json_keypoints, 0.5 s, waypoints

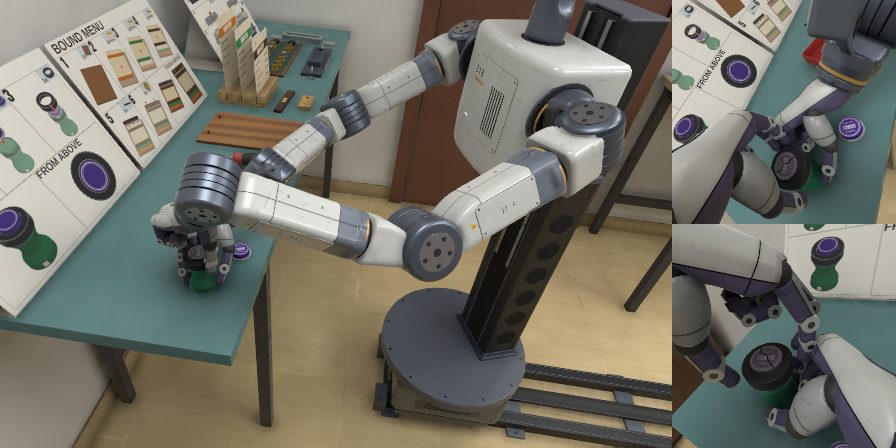R 710 206 14, 15 72 -67, 98 -20 0, 25, tips 15 19 124, 14 73 125, 6 45 63, -10 43 56, -22 41 51. L 711 209 73, 0 -1 -100, -46 89 0, 60, tips 15 -9 125, 23 -83 126, 6 -84 125, -10 -40 66, -22 -39 60. Base. Camera 650 791 599, -21 -75 -63, -97 22 7
{"right": {"points": [692.7, 118.8, 94.7, 688.5, 210.1, 13.8, 732.1, 201.4, 13.9], "thumb": [14.5, 19.5, 124.2], "index": [13.9, 72.9, 125.3], "middle": [6.3, 45.2, 62.9], "ring": [-10.0, 43.0, 56.1], "little": [-22.0, 41.5, 50.9]}, "left": {"points": [711.7, 209.9, 192.6, 692.8, 244.5, 72.5, 729.8, 174.0, 72.7], "thumb": [15.3, -9.1, 124.6], "index": [23.5, -83.3, 125.6], "middle": [5.9, -84.2, 125.4], "ring": [-9.7, -40.3, 66.1], "little": [-21.7, -39.2, 59.8]}, "base": [0.0, 0.0, 0.000]}

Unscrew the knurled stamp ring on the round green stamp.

{"right": {"points": [693.1, 119.2, 93.9, 696.1, 208.9, 12.8, 724.9, 203.1, 12.8], "thumb": [16.9, 55.5, 112.2], "index": [21.0, 35.8, 111.2], "middle": [6.3, 44.5, 62.5], "ring": [-10.1, 43.2, 56.0], "little": [-21.6, 41.6, 51.1]}, "left": {"points": [712.7, 209.5, 191.5, 698.3, 234.8, 71.4, 726.4, 182.9, 71.6], "thumb": [15.3, -20.1, 124.6], "index": [23.7, -71.2, 125.6], "middle": [5.9, -72.1, 125.4], "ring": [-9.7, -40.2, 65.8], "little": [-21.3, -39.2, 59.0]}}
